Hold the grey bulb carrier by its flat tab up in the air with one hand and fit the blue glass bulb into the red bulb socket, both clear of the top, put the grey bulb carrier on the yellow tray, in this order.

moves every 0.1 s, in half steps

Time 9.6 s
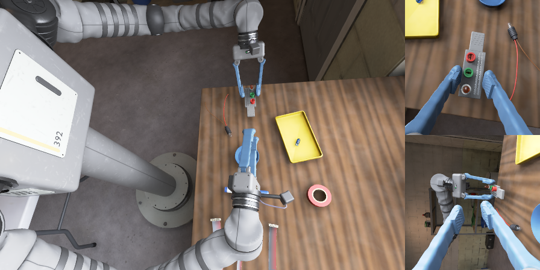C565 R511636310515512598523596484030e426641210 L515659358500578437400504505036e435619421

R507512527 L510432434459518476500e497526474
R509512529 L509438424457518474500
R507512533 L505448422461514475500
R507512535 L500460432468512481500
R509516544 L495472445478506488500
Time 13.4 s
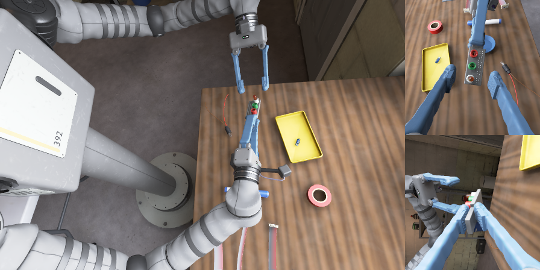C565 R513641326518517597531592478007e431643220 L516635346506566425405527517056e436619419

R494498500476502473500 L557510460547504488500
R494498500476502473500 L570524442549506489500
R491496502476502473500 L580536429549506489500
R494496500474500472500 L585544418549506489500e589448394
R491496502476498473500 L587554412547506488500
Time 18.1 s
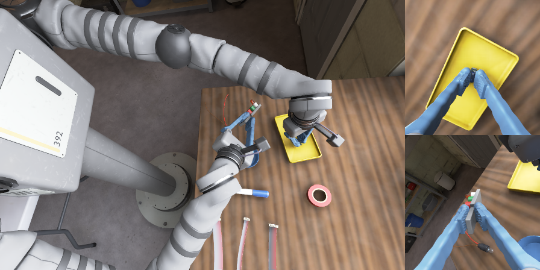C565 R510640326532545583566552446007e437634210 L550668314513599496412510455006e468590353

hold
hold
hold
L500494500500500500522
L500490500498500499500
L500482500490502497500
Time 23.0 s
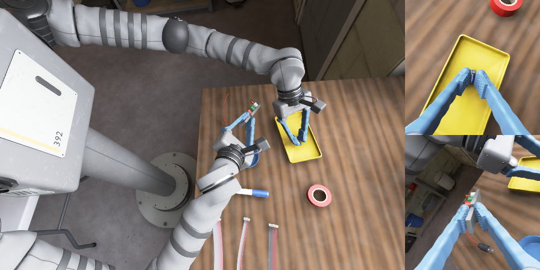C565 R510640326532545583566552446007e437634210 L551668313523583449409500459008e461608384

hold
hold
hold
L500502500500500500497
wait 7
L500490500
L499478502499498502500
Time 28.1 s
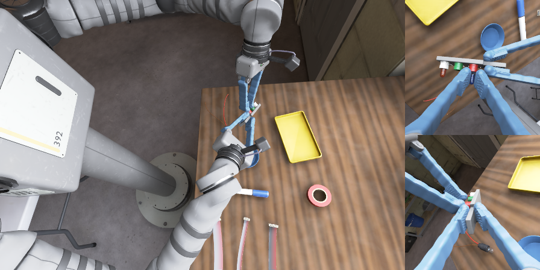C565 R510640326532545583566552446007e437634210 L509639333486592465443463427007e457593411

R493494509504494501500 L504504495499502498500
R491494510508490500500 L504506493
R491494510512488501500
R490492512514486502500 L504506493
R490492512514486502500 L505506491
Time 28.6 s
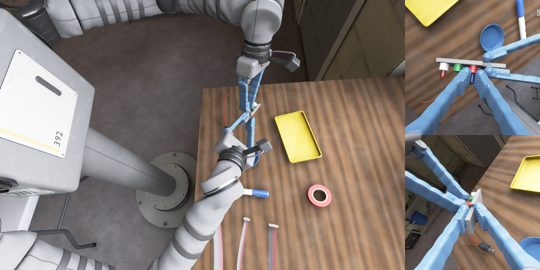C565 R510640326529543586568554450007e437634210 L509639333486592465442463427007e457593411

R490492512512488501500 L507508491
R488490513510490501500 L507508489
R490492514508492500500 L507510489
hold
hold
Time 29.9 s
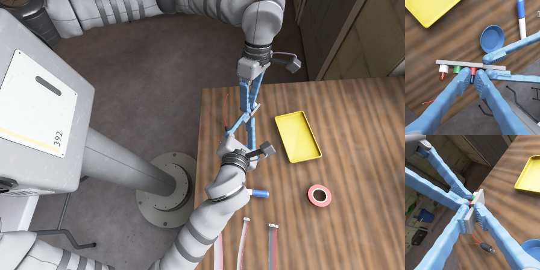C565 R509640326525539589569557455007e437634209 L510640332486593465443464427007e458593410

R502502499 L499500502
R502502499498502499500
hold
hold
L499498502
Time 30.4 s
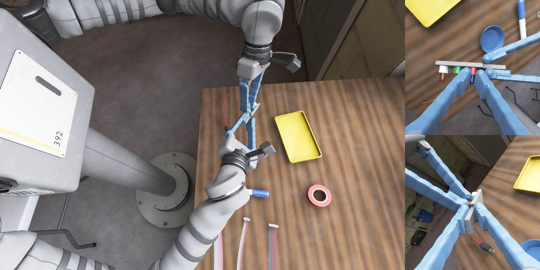C565 R510640326525540588569556455007e437634209 L510640332486593465443464426007e457593410

R501500498
hold
hold
L499500502502500501507
hold
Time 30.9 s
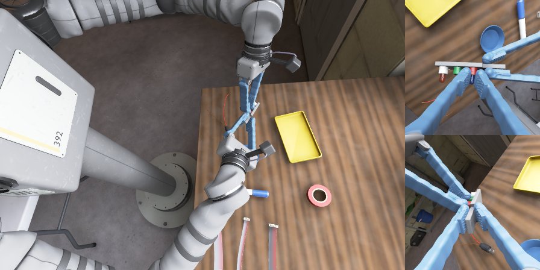C565 R510640326526540588569556455007e437634209 L510639332486593465443463426007e457593410

hold
hold
hold
hold
L495496503502498501500
R499500502 L487490511506494502500
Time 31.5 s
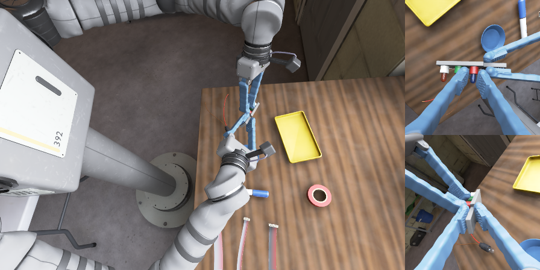C565 R510640325526540588569556454007e437634209 L509639333486593466444464426014e458593410

L484488514
R499500502 L486490513506494500500
hold
hold
hold
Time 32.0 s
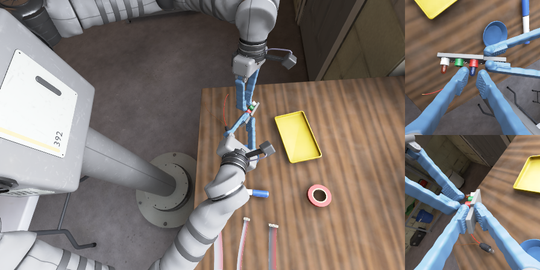C565 R510640326526540588569556454007e437634209 L507638334487594468446467423014e457591412

hold
L490492512500502500540
L482484520496504499540
R503498503503498505500 L483480524489510495540
R507496506504498507500 L490480522481518493540
R512496510505496512500 L501484519474524489540
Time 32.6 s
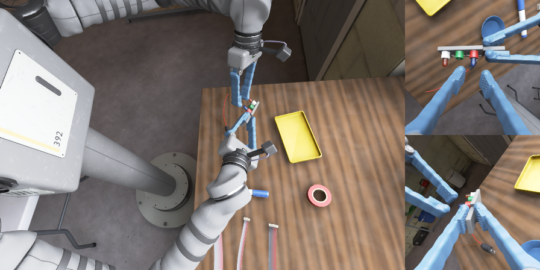C565 R510640326524539589568558456007e438634210 L505635338488592464441464428038e454591417

R514496510505496514500 L507486519469530483531
R513496512505496514500 L509490521467530478500
R513494512506496514500 L511492522465532476500
R513494512506494514500 L512494524466530474500
R515494512506494514500 L512496526466528472500
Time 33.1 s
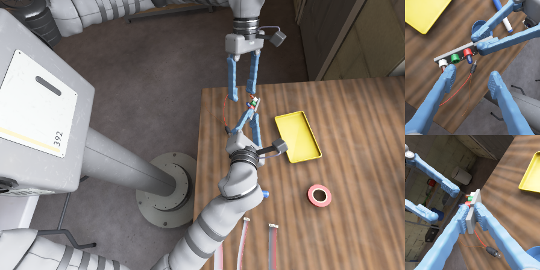C565 R513639328517538591564566460007e441633213 L507633342491584447423461450056e447595424

R515494512506494514500 L513498527467526468500e453538535
R515494512506494514500 L513498528468524464500
R513496512506496516500 L513500528471522463500
R515496512506494516500 L513500528471520461500
R513496512506494516500 L513500528474518460500
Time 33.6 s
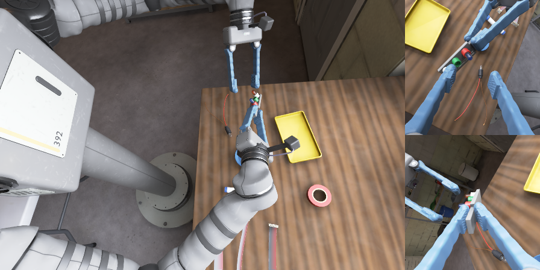C565 R516638331510536593558574465007e445631217 L509633347500573432408473471056e438602430

R515496514508494515500 L513500528474518458500
R515494512508494515500 L513502527477516456500
R515494512508494515500 L512502526479514455500
R515494512506494514500 L513502522482510452500
R515496512506494514500 L513500522485508450500
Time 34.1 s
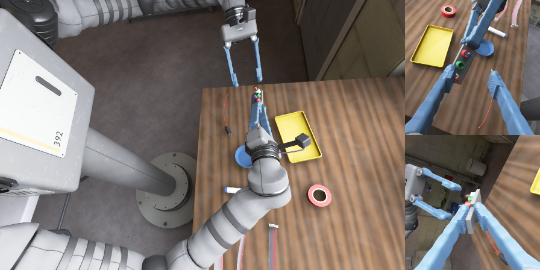C565 R518637333503532595551581471007e449630222 L512633352513561422402499482056e428608435

R513496512506494514500 L514500518485506450500
R513498514506494514500 L514498516487506449500
R513496512507494512500 L517498515491504450500
R513496512507494512500 L516498509493502450500
R511496511506494510500 L519508497495500459500
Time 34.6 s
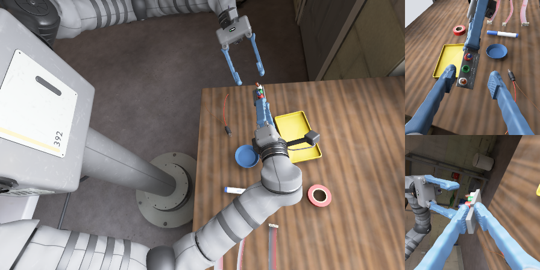C565 R521637336496527596545586477007e453628227 L514633355529549417406530485056e419613437

R508496508504496507500 L523520484496498470500
R505498505503498505500 L526532472499500481500
L527540464
L524538467
L520532472
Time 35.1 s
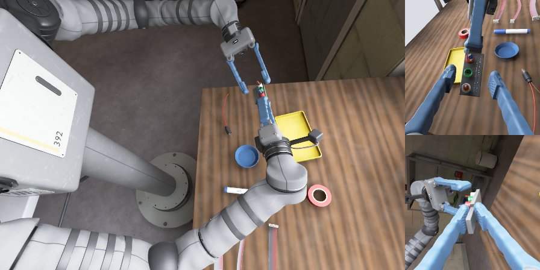C565 R522636336494526596543588479007e455627230 L519639350534545417410540485056e419619433

L513520483
hold
hold
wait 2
L499502498500500500473
hold
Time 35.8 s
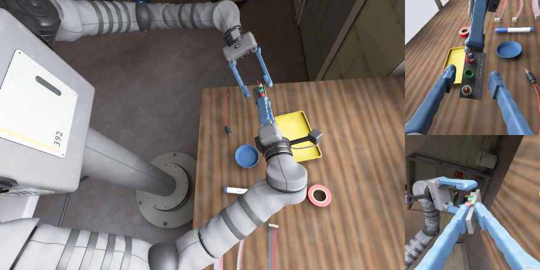C565 R522636336494526596543588479007e455627230 L520641348534545417410540485056e420620431

L498504499
L498502499
hold
hold
L500500500
hold
L500500500500500500490
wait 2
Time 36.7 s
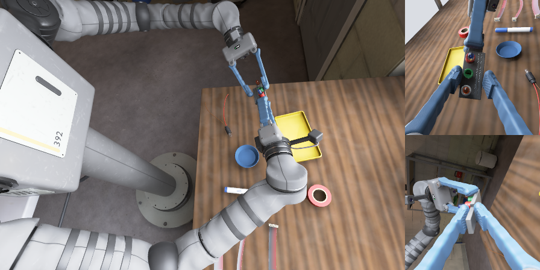C565 R522636336494526596543588479007e455627230 L520641348534545417410540485036e420621431

hold
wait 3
R500498500500500500523
hold
hold
hold
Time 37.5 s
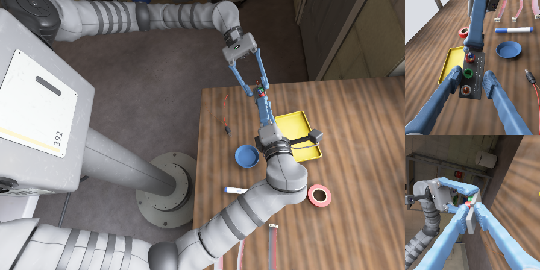C565 R522636336494526596543588479016e455627230 L520641348534545417410540485036e420621431

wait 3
R500502500
hold
hold
R500500500
R501498496
R500492484 L500502506
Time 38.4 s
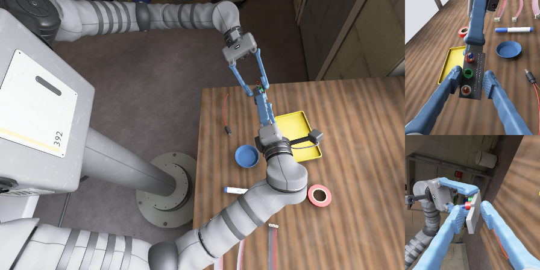C565 R522636336494526596543588479030e455627230 L520641348534545417410540485036e420621431

R499484465 L500506515
R498476448 L501512525501498504500
R496474439 L504516530504496507500
R493474442e488498461 L519520522510494517500
R488478453e486500467 L536524506515492527500
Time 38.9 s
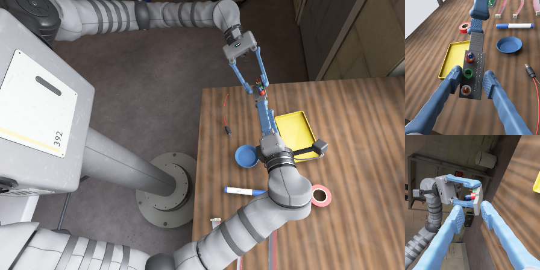C565 R521632328494526596543588479030e454626223 L521643352534547418409537484036e420619432

R483480462 L557522472520488534500e586474457
R480480467 L575522440523486537500
R477482471 L584520413525484536500
R474482474 L588520398526484534500
R472482474 L587524393526482532500
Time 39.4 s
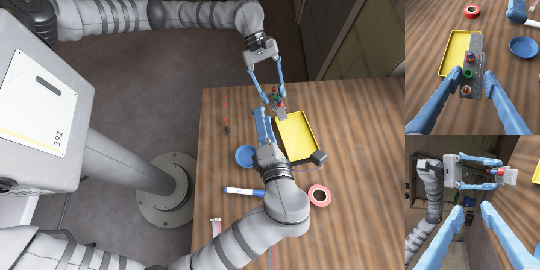C565 R518629321494526596543588479030e451626217 L534648341526564428404517480036e440614420

R471482476 L581532394526480532500
R471484477 L569542409525480530500
R472486482 L551552429526480528500
R478490488 L533556457519484520500
R488492492 L517552478513490512500
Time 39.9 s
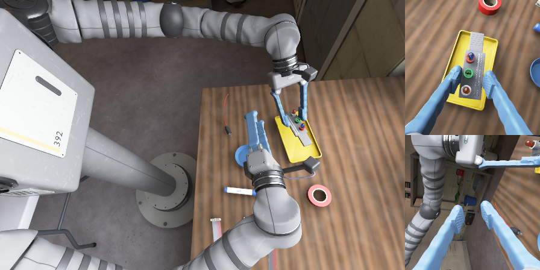C565 R512626317494526596543588479030e447627211 L547656325519579442405501470036e458606397

L507538491
hold
hold
hold
hold
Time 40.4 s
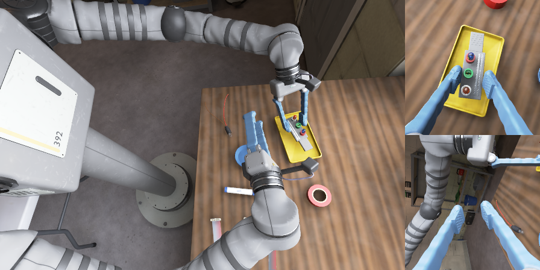C565 R512625317494526596543588479030e447627211 L548661324519581445405500468036e459606394

hold
L502506501500508500500
L503510503500516500500
L504520501499520502500
L504524501500520500500
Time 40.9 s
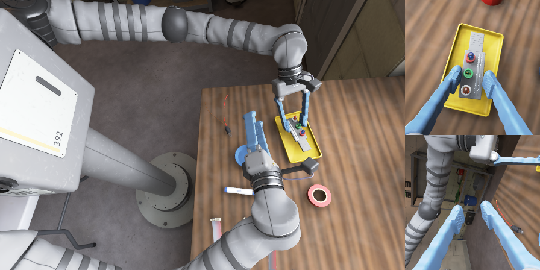C565 R512625317494526596543588479030e447627211 L548663324514581443403500475036e460605392

L502526501
L502524501
L502522501
L500518500
hold
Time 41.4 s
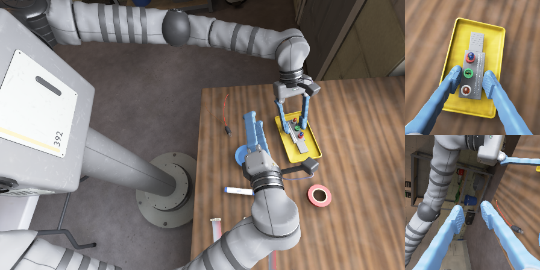C565 R512625317494526596543588479030e447627211 L548667324512581443402500479036e462604388

hold
L500502500
hold
hold
L500500500500500500513
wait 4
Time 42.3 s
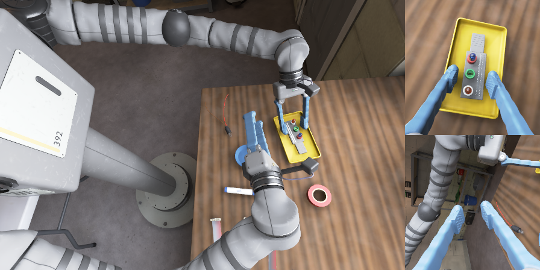C565 R512625317494526596543588479030e447627211 L548667324512581443402500479049e462605388

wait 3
L498482506
L497460512
L494424523
L487398532e497470557
L473382536e490468572
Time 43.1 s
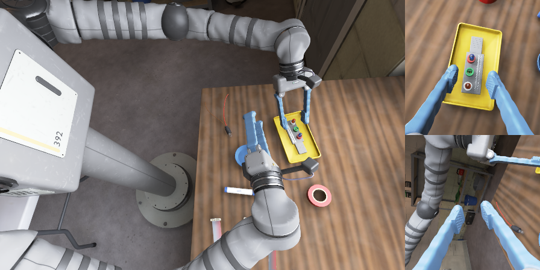C565 R512625317494526596543588479030e447627211 L547658327513581443402500479049e461602393

L463380537
L458394532
L462416527499502502500
L472446517
hold
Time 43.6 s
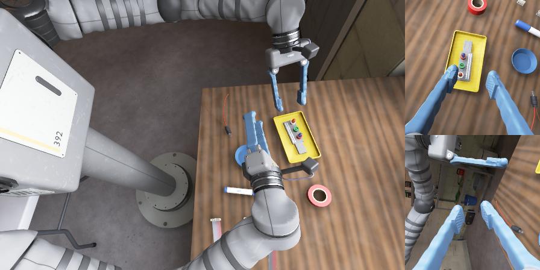C565 R512625317494526596543588479030e447627211 L541639333513581443402501479049e458597406

hold
hold
hold
hold
hold
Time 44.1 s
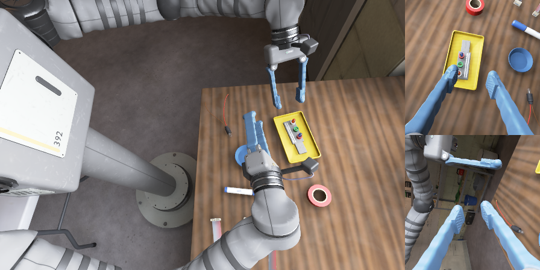C565 R512625317494526596543588479030e447627211 L540638333512581443402500480049e458596407

hold
hold
hold
hold
hold
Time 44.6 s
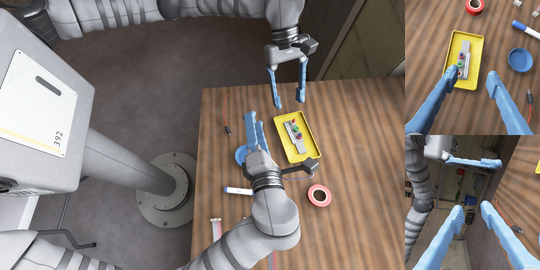C565 R512625317494526596543588479030e447627211 L540638333512581443402500480049e458596407

done
